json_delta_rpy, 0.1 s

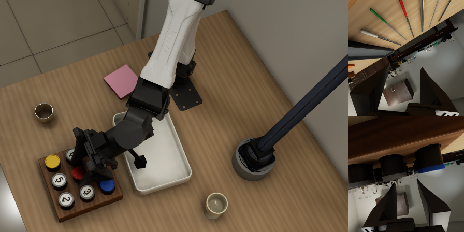R 404 -128 80, 89 -5 -45, 7 100 2, 52. L 354 295 112, 89 -4 -46, 34 73 59, 75. Camera 525 264 1125, -32 -36 -88, -88 46 13

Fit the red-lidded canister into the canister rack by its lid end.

{"right": {"position": {"x": 0.7, "y": 4.0, "z": 21.1}, "rotation": {"roll": 1.3, "pitch": 1.6, "yaw": 0.1}, "grip": 0.94}}
